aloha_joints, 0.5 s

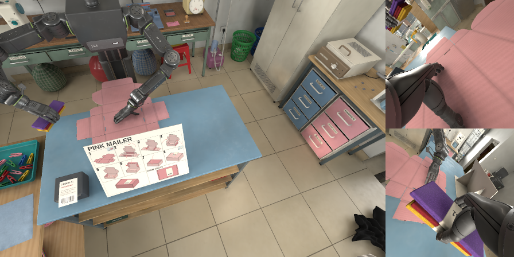R joints 73 74 -77 96 113 -62 -51, 492 -328 1010, 0 0 -100, 42 91 0, 51, tips 13 5 105, 18 68 106, 3 69 105, -11 68 102, -23 73 92. L joints 59 31 -91 91 82 -40 -33, 451 0 817, 1 -1 -100, -7 100 -1, 81, tips 12 31 88, 18 -110 89, 3 -113 89, -11 -111 88, -26 -105 70. Torso joints 767. Base. Camera 1207 123 1777, -49 22 -84, 32 94 6
[1.031, 0.533, -1.583, 1.585, 1.437, -0.704, -0.582, 1.00, 0.012, 0.031, 0.088, 0.018, -0.110, 0.089, 0.003, -0.113, 0.089, -0.011, -0.111, 0.088, -0.026, -0.105, 0.070, 1.282, 1.296, -1.338, 1.679, 1.975, -1.084, -0.897, 0.63, 0.013, 0.005, 0.105, 0.018, 0.068, 0.106, 0.003, 0.069, 0.105, -0.011, 0.068, 0.102, -0.023, 0.073, 0.092, 0.767, 0.000, 0.000, 0.000]

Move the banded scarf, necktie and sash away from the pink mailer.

[0.972, 0.782, -1.565, 1.761, 1.313, -0.624, -0.409, 1.00, 0.014, 0.031, 0.089, 0.018, -0.110, 0.090, 0.003, -0.108, 0.092, -0.011, -0.111, 0.088, -0.025, -0.105, 0.070, 1.283, 1.295, -1.338, 1.679, 1.974, -1.086, -0.895, 0.45, 0.013, 0.024, 0.103, 0.017, 0.057, 0.104, 0.003, 0.065, 0.105, -0.010, 0.066, 0.102, -0.023, 0.073, 0.092, 0.767, 0.000, 0.000, 0.000]
